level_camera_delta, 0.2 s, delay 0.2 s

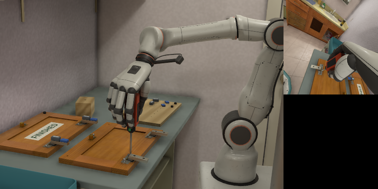R -14 435 1265, -3 100 -3, -56 -4 -83, 35, tips 7 38 175, 30 90 178, 7 99 179, -17 87 173, -40 90 155. Camera 1391, 1 26 96, 100 -3 0

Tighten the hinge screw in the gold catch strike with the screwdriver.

R494499506500500500485t508535489i499479493m500483494
